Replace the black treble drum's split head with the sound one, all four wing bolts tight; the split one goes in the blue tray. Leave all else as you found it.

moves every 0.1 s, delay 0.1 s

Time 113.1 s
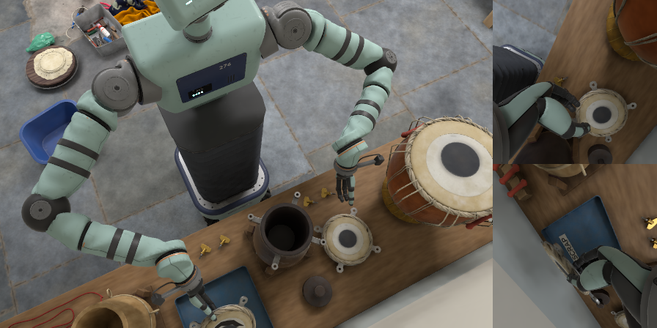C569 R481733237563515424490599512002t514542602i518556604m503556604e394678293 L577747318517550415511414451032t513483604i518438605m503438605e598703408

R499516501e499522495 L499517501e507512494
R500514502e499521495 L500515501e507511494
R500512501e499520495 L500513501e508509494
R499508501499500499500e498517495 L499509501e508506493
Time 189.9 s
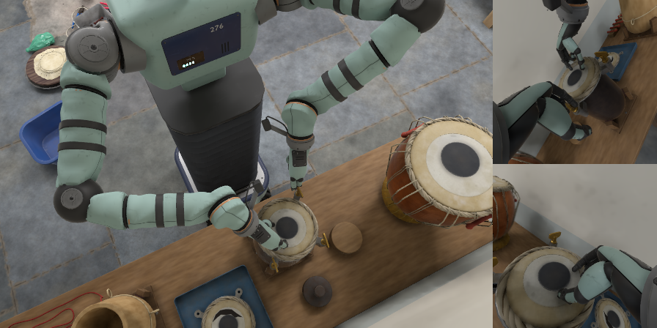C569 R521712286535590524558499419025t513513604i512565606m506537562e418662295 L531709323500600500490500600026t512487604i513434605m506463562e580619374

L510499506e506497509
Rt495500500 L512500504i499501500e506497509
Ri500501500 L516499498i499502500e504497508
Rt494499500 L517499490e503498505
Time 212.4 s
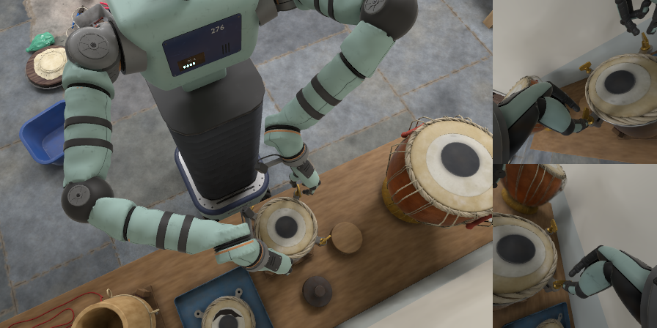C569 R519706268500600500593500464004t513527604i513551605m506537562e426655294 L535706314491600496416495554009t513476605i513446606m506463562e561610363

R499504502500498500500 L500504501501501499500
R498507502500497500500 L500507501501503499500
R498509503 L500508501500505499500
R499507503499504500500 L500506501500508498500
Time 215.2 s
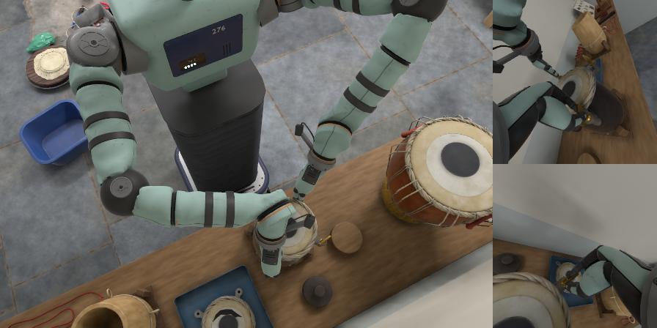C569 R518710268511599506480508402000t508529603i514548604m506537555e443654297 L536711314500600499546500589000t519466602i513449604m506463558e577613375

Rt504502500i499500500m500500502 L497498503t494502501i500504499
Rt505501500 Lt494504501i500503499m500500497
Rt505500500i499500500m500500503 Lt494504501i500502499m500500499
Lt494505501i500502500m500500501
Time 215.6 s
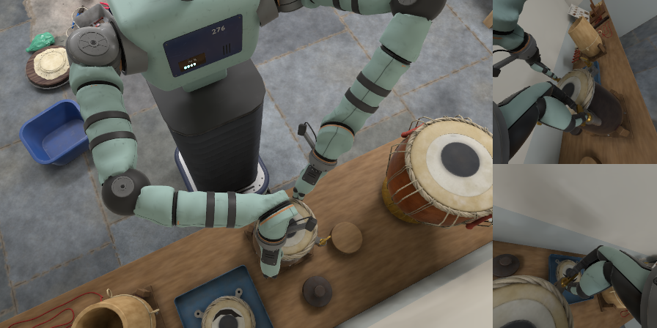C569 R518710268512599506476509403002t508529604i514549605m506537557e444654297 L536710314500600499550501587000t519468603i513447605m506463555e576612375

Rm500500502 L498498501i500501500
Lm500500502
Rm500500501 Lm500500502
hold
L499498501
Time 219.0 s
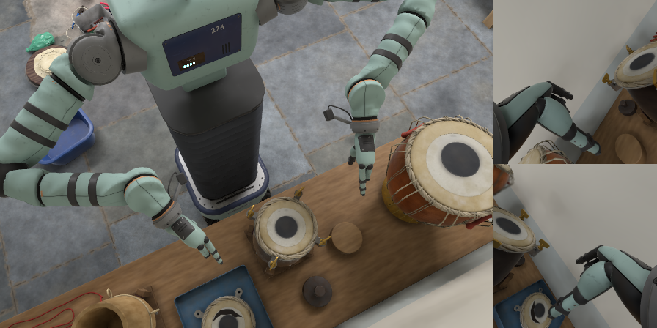C569 R479696275526593474567463435060t513490603i513587604m506536562e377662307 L569696319504593463491537592060t512511603i513411604m505464562e601640417

hold
hold
hold
hold
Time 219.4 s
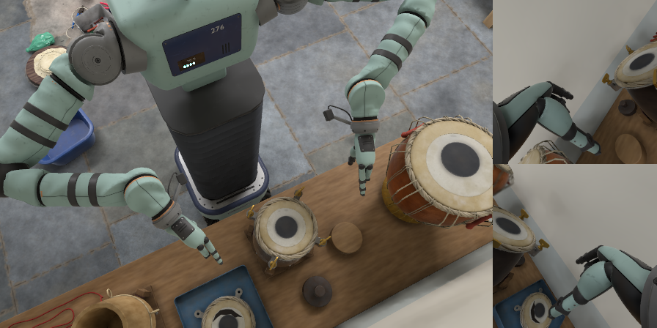C569 R479696275526593475567463435060t513490603i513587604m506536562e377662307 L569696319504593463491537592060t512511603i513411604m505464562e601640417

done
